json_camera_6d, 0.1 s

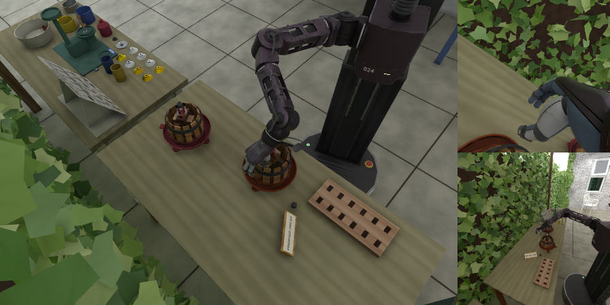R 93 56 995, 1 57 82, -85 44 -30, 38, tips 13 12 104, 20 63 105, 5 64 105, -8 34 55, -18 33 50. Base. Camera 1082, -7 -55 -83
{"arm": {"position": [0.093, 0.056, 0.995], "rotation": [0.529, 0.691, -0.492, -0.849, 0.438, -0.296], "gripper": 0.038, "thumb": [0.013, 0.012, 0.104], "index": [0.020, 0.063, 0.105], "middle": [0.005, 0.064, 0.105], "ring": [-0.008, 0.034, 0.055], "little": [-0.018, 0.033, 0.050]}, "base": [0.000, 0.000, 0.000]}

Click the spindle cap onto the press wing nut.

{"arm": {"position": [0.133, 0.102, 0.999], "rotation": [0.491, 0.710, -0.505, -0.871, 0.418, -0.259], "gripper": 0.033, "thumb": [0.013, 0.018, 0.104], "index": [0.020, 0.060, 0.104], "middle": [0.005, 0.061, 0.104], "ring": [-0.009, 0.034, 0.054], "little": [-0.018, 0.033, 0.050]}, "base": [0.000, 0.000, 0.000]}
